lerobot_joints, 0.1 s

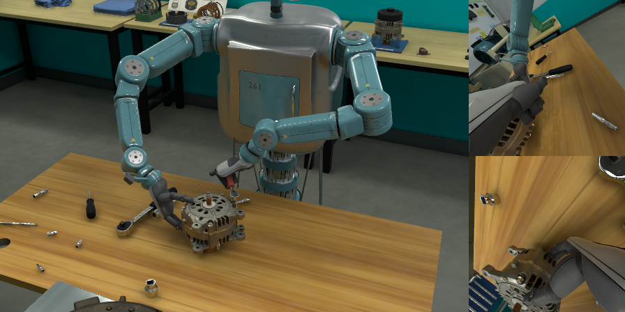R joints 89 28 -126 65 0 36 -111, 573 -71 94, 12 99 0, 1 0 -100, 80, tips 20 -1 125, 21 94 125, 3 94 125. L joints 85 27 -99 101 74 -44 17, 437 -5 103, -15 1 -99, -45 89 8, 0, tips 54 -100 78, 24 -43 56, 5 -40 53. Torso joints 288. Base. Camera 1671 512 958, -81 -33 -48, -38 93 -1
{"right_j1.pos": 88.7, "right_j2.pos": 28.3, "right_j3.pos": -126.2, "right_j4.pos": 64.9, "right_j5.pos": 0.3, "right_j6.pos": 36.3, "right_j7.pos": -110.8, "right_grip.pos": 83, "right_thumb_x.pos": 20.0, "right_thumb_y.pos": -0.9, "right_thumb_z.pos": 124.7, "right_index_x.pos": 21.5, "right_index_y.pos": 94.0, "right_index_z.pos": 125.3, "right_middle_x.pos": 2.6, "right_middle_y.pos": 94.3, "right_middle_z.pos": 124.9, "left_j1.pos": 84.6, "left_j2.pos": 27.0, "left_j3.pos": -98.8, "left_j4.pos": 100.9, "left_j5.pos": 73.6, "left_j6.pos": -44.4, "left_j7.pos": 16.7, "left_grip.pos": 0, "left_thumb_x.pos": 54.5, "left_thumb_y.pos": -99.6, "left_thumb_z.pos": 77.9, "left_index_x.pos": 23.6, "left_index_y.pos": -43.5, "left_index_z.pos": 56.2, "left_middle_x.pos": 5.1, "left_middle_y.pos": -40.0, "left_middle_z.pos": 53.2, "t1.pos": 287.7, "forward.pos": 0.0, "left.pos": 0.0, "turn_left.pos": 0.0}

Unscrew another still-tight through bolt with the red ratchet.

{"right_j1.pos": 88.4, "right_j2.pos": 27.5, "right_j3.pos": -126.2, "right_j4.pos": 63.9, "right_j5.pos": 0.5, "right_j6.pos": 37.2, "right_j7.pos": -110.2, "right_grip.pos": 68, "right_thumb_x.pos": 24.6, "right_thumb_y.pos": 56.0, "right_thumb_z.pos": 113.7, "right_index_x.pos": 20.4, "right_index_y.pos": 59.0, "right_index_z.pos": 122.3, "right_middle_x.pos": 3.0, "right_middle_y.pos": 75.3, "right_middle_z.pos": 122.9, "left_j1.pos": 84.0, "left_j2.pos": 31.0, "left_j3.pos": -97.5, "left_j4.pos": 97.5, "left_j5.pos": 93.9, "left_j6.pos": -47.7, "left_j7.pos": -18.0, "left_grip.pos": 0, "left_thumb_x.pos": 54.3, "left_thumb_y.pos": -99.6, "left_thumb_z.pos": 78.0, "left_index_x.pos": 23.5, "left_index_y.pos": -47.8, "left_index_z.pos": 54.9, "left_middle_x.pos": 4.7, "left_middle_y.pos": -45.7, "left_middle_z.pos": 52.3, "t1.pos": 287.5, "forward.pos": -0.1, "left.pos": 0.0, "turn_left.pos": 0.0}
